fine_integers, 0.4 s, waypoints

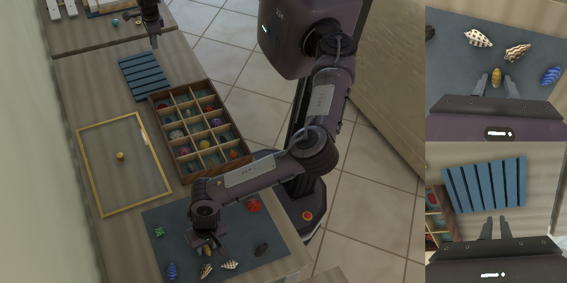R 410 -423 132, 0 0 -100, 0 -100 0, 16. L 507 401 18, 0 0 -100, 99 11 0, 36. Base. Camera 687 898 1198, -23 -57 -79, -93 37 0
40960,-42258,13219,-31398,19,-25,1600,50737,40083,1832,20961,23386,-68,3648,0,0,0

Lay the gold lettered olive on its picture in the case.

40958,-42266,13215,-31393,23,-16,1600,50765,40087,1882,20967,23393,-71,1748,-1,9,-3
